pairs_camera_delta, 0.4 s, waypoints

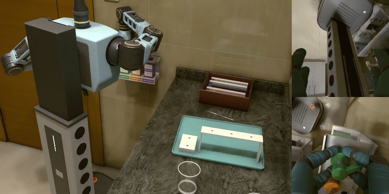R -112 -245 1801, 0 86 50, 8 -50 86, 4, tips 19 -10 129, 19 10 129, -19 12 129, -19 -12 130. L -380 -15 1718, 6 100 -7, 99 -7 -11, 112, tips 19 66 131, 19 -66 131, -19 -66 131, -19 66 131. Base. Camera 1644, 1 -86 -51

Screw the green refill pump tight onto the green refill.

R: position x=+0 y=-2 z=-1 rotation rx=+0.1 ry=+38.3 rz=+22.7 grip=-4 thumb thumb_x=-1 thumb_y=+6 thumb_z=-3 index index_x=+0 index_y=-13 index_z=-6 middle middle_x=+0 middle_y=-14 middle_z=-6 ring ring_x=+0 ring_y=+17 ring_z=-8 | L: position x=+0 y=+0 z=-1 rotation rx=+0.1 ry=+0.0 rz=+0.0 | base forward=+0 left=-1 turn_left=+0.0
